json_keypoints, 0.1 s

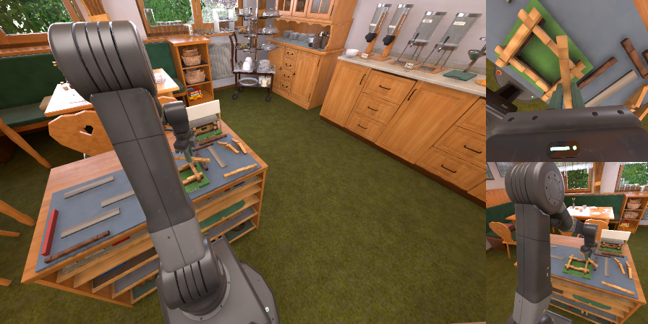R 509 -141 876, 0 0 -100, 78 -63 0, 15. Base. Camera -99 -44 1402, 61 -38 -70, -53 -85 0
{"arm": {"points": [508.5, -141.4, 995.8, 495.1, -130.4, 875.8, 522.1, -152.4, 875.8]}, "base": [0.0, 0.0, 0.000]}

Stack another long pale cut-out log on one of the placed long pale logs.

{"arm": {"points": [515.0, -127.3, 996.5, 502.9, -119.1, 876.5, 528.0, -133.5, 876.5]}, "base": [-0.1, 0.1, 0.000]}
